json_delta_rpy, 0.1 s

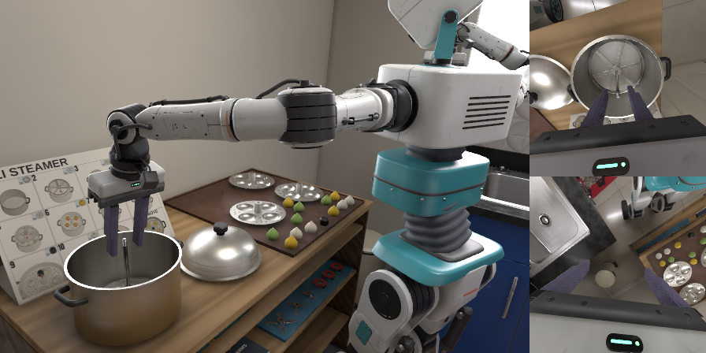R 300 -350 396, 0 0 -100, 34 94 0, 128. L 191 739 164, 20 6 -98, -29 96 0, 46. Base. Camera -519 868 558, 80 -51 -33, -52 -85 5

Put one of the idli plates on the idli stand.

{"left": {"position": {"x": 4.5, "y": -8.2, "z": 21.2}, "rotation": {"roll": 0.2, "pitch": 0.1, "yaw": -0.2}}}
